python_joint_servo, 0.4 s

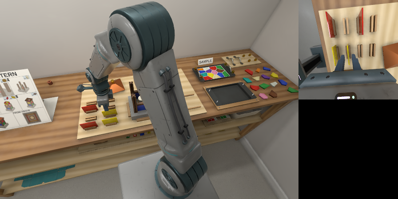R joints -22 23 7 115 2 39 -59, 455 229 103, 0 9 -100, 100 -6 0, 22. Torso joints 527. Camera -4 129 682, 59 -18 -78, -29 -96 0
arm.servo_j([-0.382, 0.409, 0.129, 2.008, 0.038, 0.682, -1.037])
arm.gripper.move(0.022)
torso.move(0.527)

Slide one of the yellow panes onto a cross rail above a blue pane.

arm.servo_j([-0.383, 0.475, 0.128, 2.032, 0.029, 0.593, -1.036])
